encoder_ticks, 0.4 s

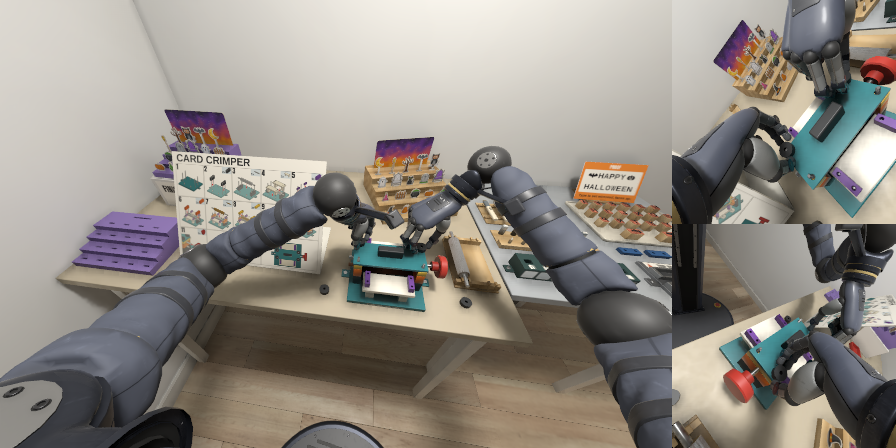R joints 69 23 -51 73 98 -101 -70, 545 -90 113, 0 0 -100, -48 88 0, 25, tips 17 27 124, 24 66 125, 6 66 124, -9 40 62, -21 39 56. L joints 58 25 -51 114 39 -99 47, 527 57 112, 0 0 -100, -97 26 0, 25, tips 14 -27 124, 23 -67 125, 6 -66 125, -10 -40 63, -21 -40 57. Torso joints 653. Base. Camera 132 21 521, 72 18 -67, 25 -97 0
2839,2309,1464,2874,3166,895,1252,25,17,27,124,24,66,125,6,66,124,-9,40,62,-21,39,56,2708,2331,1467,3346,2491,926,2586,25,14,-27,124,23,-67,125,6,-66,125,-10,-40,63,-21,-40,57,653,0,0,2048

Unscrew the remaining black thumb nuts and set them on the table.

2741,2433,1505,3167,2929,1130,1881,30,16,25,124,24,69,125,6,68,124,-9,40,63,-21,39,57,2724,2387,1510,3203,2882,1111,1932,29,14,-25,124,23,-68,125,6,-69,125,-10,-41,65,-21,-40,58,653,0,0,2048
